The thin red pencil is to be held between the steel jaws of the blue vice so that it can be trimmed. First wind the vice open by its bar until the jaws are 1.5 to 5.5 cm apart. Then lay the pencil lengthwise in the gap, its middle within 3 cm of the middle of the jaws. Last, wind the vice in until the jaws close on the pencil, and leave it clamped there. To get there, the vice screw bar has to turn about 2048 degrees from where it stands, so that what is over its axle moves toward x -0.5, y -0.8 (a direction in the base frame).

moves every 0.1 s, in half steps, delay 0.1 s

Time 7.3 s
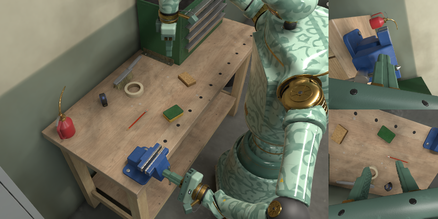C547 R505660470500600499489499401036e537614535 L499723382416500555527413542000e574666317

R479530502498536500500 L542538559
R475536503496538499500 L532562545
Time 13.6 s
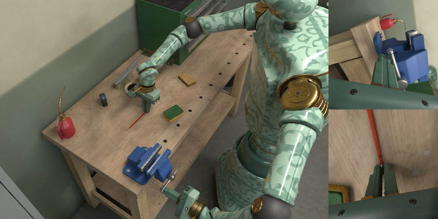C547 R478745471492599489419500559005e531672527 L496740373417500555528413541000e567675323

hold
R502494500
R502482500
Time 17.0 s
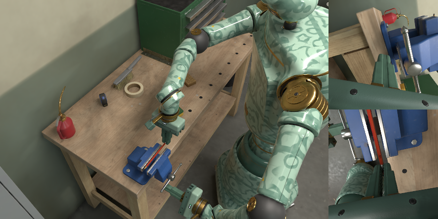C547 R501716407493599490417500556005e531657480 L499747378417500555528413541000e566681327

R495514503500500500500 L532488547e500500500
R495508503 L524484535
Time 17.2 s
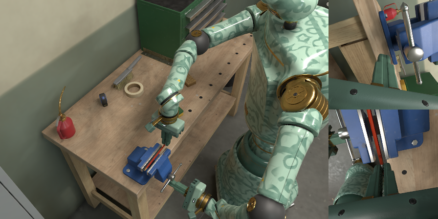C547 R501719408493599491417500555005e532658479 L504748385417500555528413541000e567683327

R497504504 L514486521
L506490509
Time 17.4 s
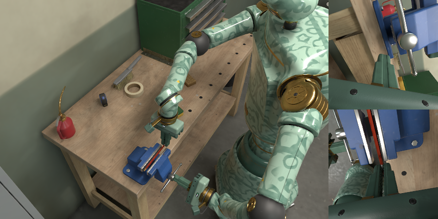C547 R500721408494599490417500555005e532659480 L507746389417500555527413542000e567682327

hold
hold
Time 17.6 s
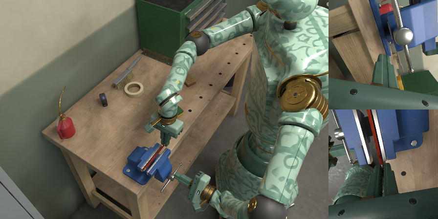C547 R500721408494599490417500555005e532659480 L507745390417500555528413542000e567682326

hold
L503494505
L506486509
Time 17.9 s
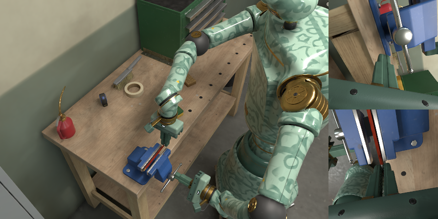C547 R500721408494599490417500555005e532659480 L507745390417500555528413542000e567682326

L510474514
L511464516
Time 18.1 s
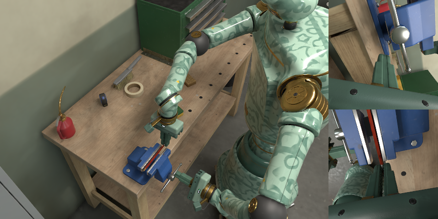C547 R500721408494599490417500555005e532659480 L508744391417500555528413541000e567681326

L508452512
L502442502
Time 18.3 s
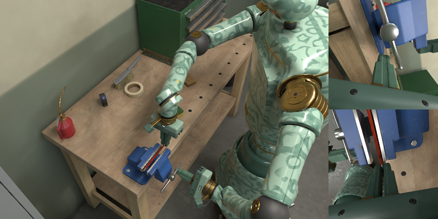C547 R500721408494599490417500555005e532659480 L509740393417500555528413542000e569680324

L492430490
L484428477
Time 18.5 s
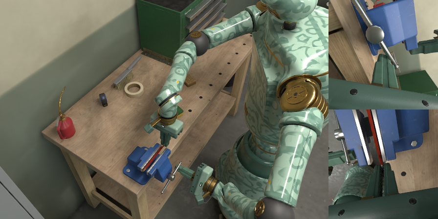C547 R500721408494599490417500555005e532659480 L509735393417501555527413542000e570676322

R502498500 L471442458
L460464442
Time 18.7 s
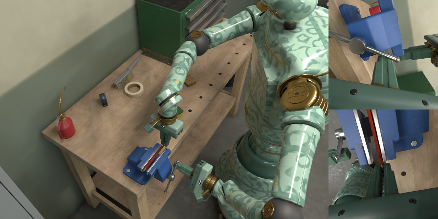C547 R500721408494599490417500555005e532659480 L508727391417501555527413542000e573670319

L455490435
L454512432e487494504
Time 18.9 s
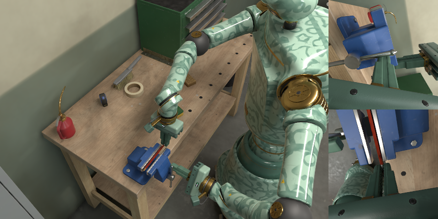C547 R500721408494599490417500555005e532659480 L504724386417501556527413541000e575667317

L462542442
L470562456
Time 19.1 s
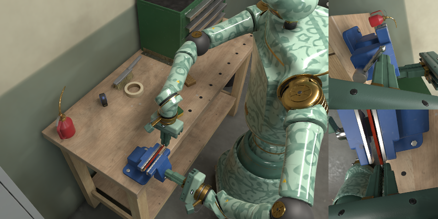C547 R500721408493599490417500555005e532659479 L499724379417500556528413541000e574666317

R500500500 L486576477
L497584493
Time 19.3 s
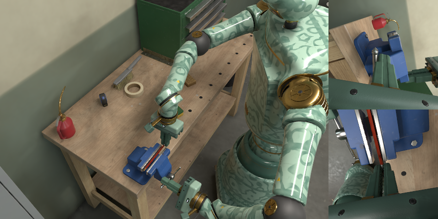C547 R500721408493599490417500555005e532659479 L496730375418499557529413540000e571669319

L513580517
L527566540
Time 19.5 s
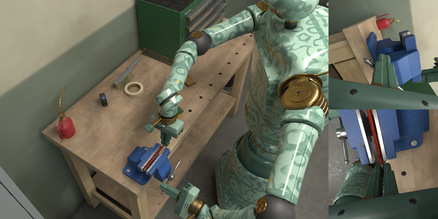C547 R500721408493599490417500555005e532659479 L495738374417498556529413540000e568675323

L538542556e492534521
L546522568e498522512
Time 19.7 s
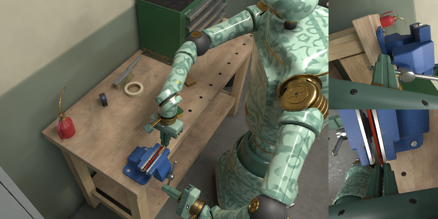C547 R500721408494599490417500555005e532659479 L498745378417498555529413541000e567680326

L548496570e506506499
L543468563
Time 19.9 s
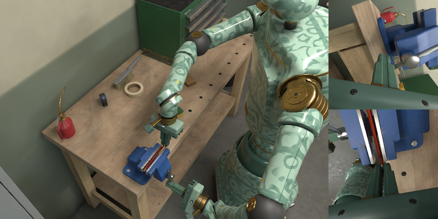C547 R500721408494599490417500555005e532659480 L502747384416499555528413541000e566682327

L532444549
L520430532
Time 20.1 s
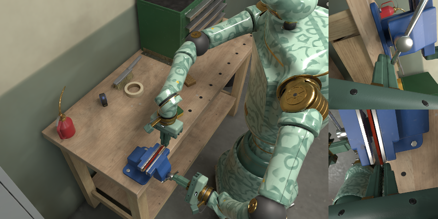C547 R500721408494599490417500555005e532659480 L506744390416500555527413542000e568681326

L507422516
L493420493
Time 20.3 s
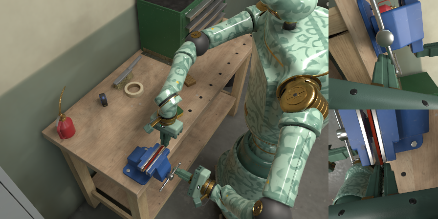C547 R499721408494599490417500555005e532659480 L508737393416501555526413542000e570678323

L478434467
L465454449
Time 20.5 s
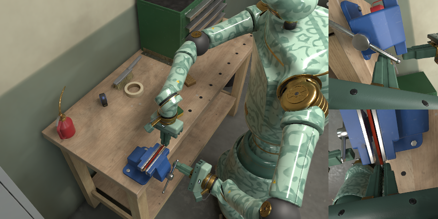C547 R500721408493599490417500555005e532659480 L507728393417501555527413542000e572672320

R502500500 L459478437
L454500432
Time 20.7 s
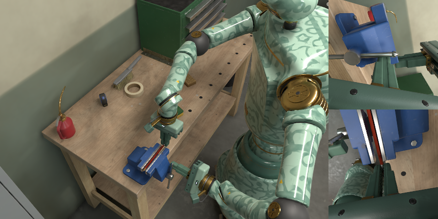C547 R500721408494599490417500555005e532659480 L505725389417501556527413542000e575668317

L459532437e480506509
L465554447e468522518
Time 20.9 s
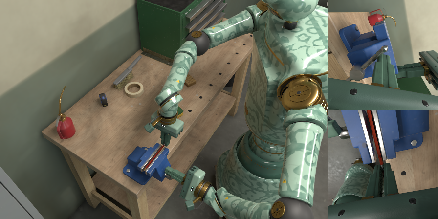C547 R500721408493599490417500555005e532659480 L499723381417500556528413541000e575666317

L478570465e465538526
L491580482
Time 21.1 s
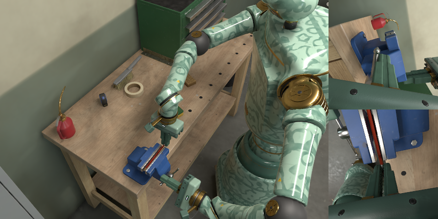C547 R500721408493599490417500555005e532659480 L496728376418499557529413541000e571668319

L507584507
L521574528
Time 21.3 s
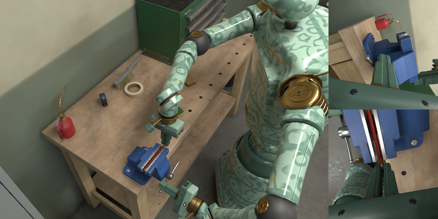C547 R500721408493599490417500555005e532659480 L494736375417498556529413540000e568674322

R500498500 L536554549
L543534563
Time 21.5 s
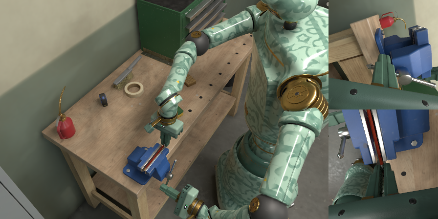C547 R500721408494599490417500555005e532659480 L496743377417498556529413540000e566679325

L548510570
L548484570
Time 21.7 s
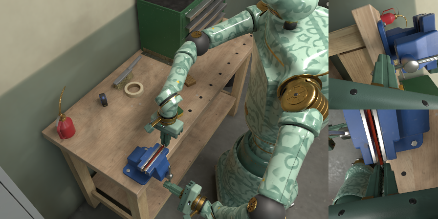C547 R500721408494599490417500555005e532659480 L499746383416498555528413541000e567683327

L536454556e506482487
R502498500 L527438542
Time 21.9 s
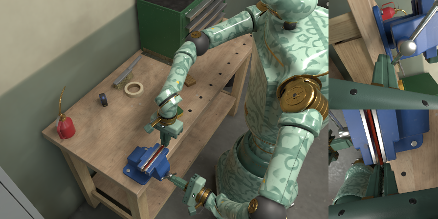C547 R500721408494599490417500555005e532659480 L504745389416499555528413541000e568683326

L514426523
L503418507
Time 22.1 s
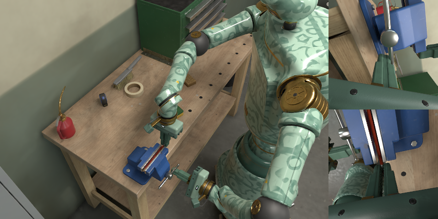C547 R500721408494599490417500555005e532659480 L506740392416500554527413542000e569679324

L486428479
L469446458
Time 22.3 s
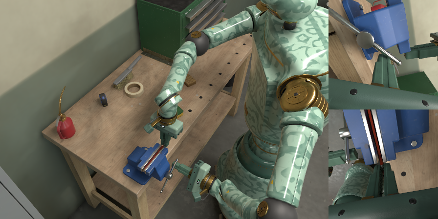C547 R500721408494599490417500555005e532659480 L507730394416501555527413542000e571674321

R500500500 L460466442
L455486435
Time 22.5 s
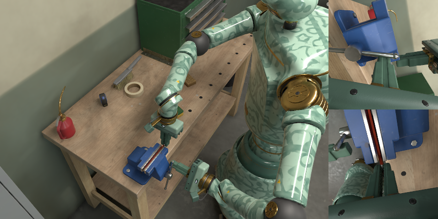C547 R500721408494599490417500555005e532659480 L504725390417501556527413542000e574669318

L455516435
L462542442
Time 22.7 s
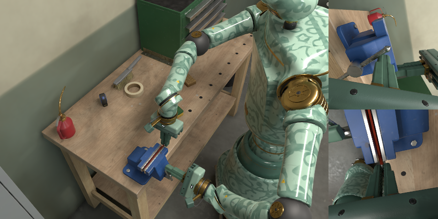C547 R500721408493599490417500555005e532659480 L499723383417500556528413541000e575667317

L472562456e465530522
L484576475
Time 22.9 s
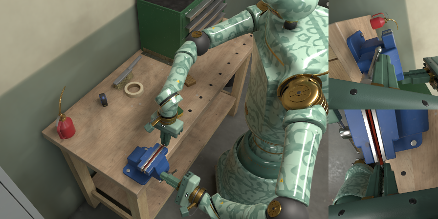C547 R500721408493599490417500556005e532659480 L495727378417500556528413541000e573668318

L497582493
L515580519
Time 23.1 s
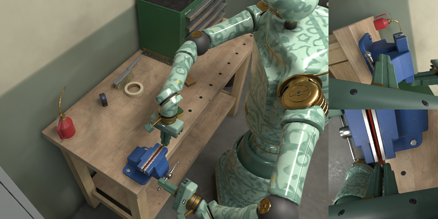C547 R500721409493599490417500556005e532659480 L494732376417499556529413540000e569673321

L529564540
L538546556
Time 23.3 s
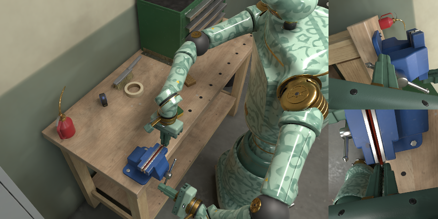C547 R500721408493599490417500556005e532659480 L494740376417498556529413540000e566679325

R502498498 L542524561
L544508561
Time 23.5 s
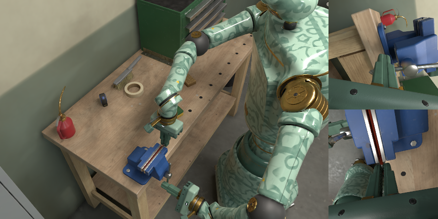C547 R500721408493599491417500556005e532659480 L497746382416498555529413541000e566682327

L535490551
L530480544e501494496
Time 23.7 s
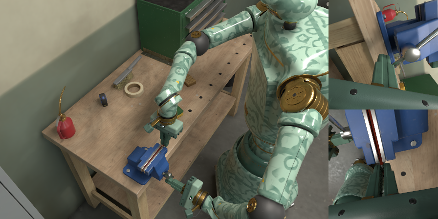C547 R499721408493599491417500556005e532659480 L501747387416499555528413541000e567684327

L524476535
L521478530
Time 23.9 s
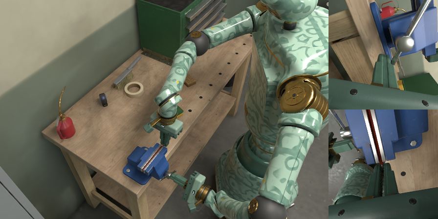C547 R499721408493599491417500556005e532659480 L503744391416500554527413542000e568683327

R504498499 L516478523
L516480523
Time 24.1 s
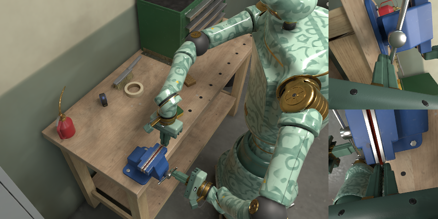C547 R499721408494599491417500556005e532659480 L504743392416501554526413542000e568682326

L514484521
hold
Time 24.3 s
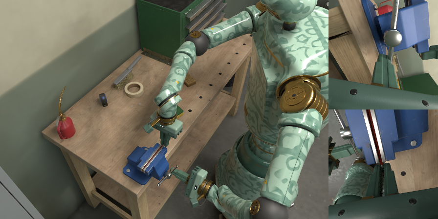C547 R499721408494599491417500556005e532659480 L505742393416501554526413542000e569681325

hold
hold
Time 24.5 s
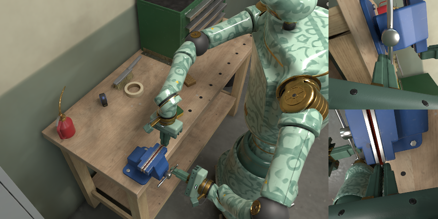C547 R499721408494599491417500556005e532659480 L505741393416501554526413542000e569681325

hold
L509504506
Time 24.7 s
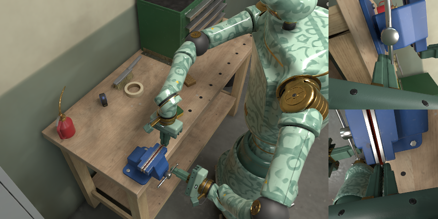C547 R499721408494599491417500556005e532659480 L505741393416501554526413542000e569681325

L511514496
L526516478
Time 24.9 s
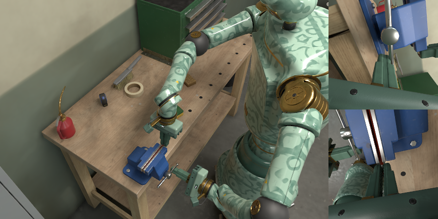C547 R499721408494599491417500556005e532659480 L505741394416500554527413542000e569681325

L542516461500502502540
L551512455500502500540
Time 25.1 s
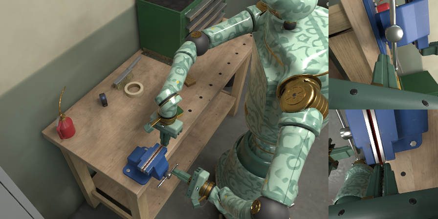C547 R499721408493599490417500556005e532659480 L506742393417500555527413541000e570682325

L555506455500500500540
L552502461500500500518
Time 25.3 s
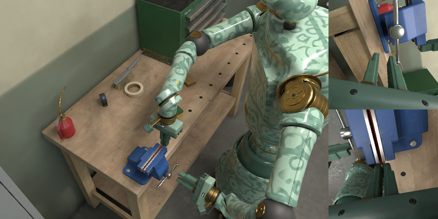C547 R499721408493599490417500556005e532659480 L513744386417500556528413541032e573681323

R504498501500500500527 L547502466
L537500474
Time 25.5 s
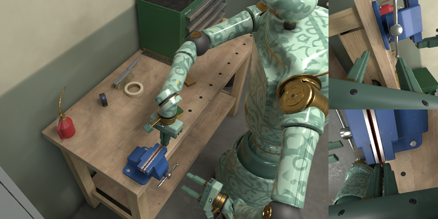C547 R499721408493599490417500556005e532659480 L517745383417500555527413542050e576680321

R502498500 L530500481
L520500490
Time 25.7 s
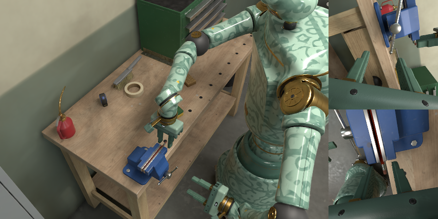C547 R500721408493599490417500556032e532659480 L523745379417500556528413541050e578679320

R500498500500498500518 L512498492
R502486502 L505498497
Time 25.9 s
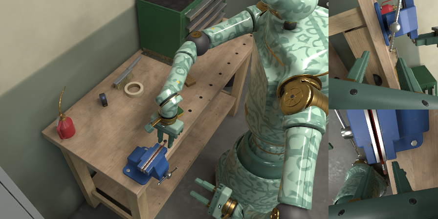C547 R500721408493599490417500556032e532659480 L525745377417500556528413541050e580678319

R505472505500500500500
R508450512
